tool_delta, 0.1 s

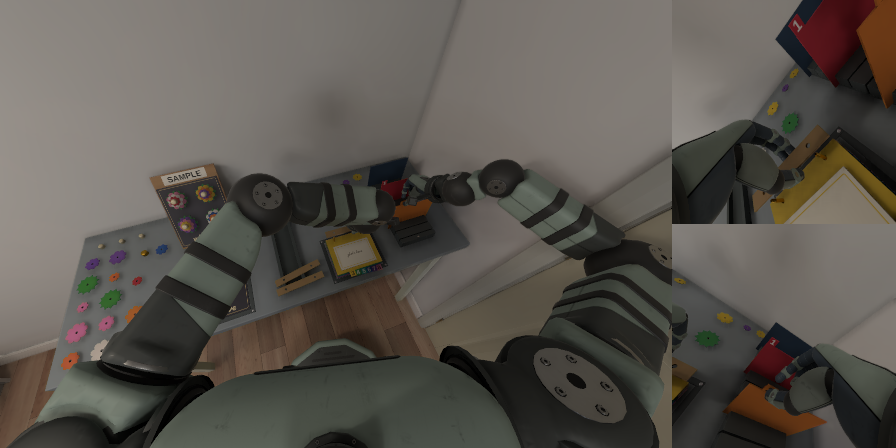R 200 531 423, -21 98 5, -9 -7 99, 5, tips 13 27 104, 13 52 105, 5 36 62, -8 34 56. L 48 615 380, 1 100 -4, 33 -4 -94, 18, tips 12 -23 105, 20 -53 105, 6 -54 106, -9 -34 52. Base. Head -6 57. Camera 684, 0 84 54, 100 0 0

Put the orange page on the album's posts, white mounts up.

R498499513500500500495t499505500i500495500m500500500r500500500 L498507504500499499485t501496499i500502499m500501499r500500501
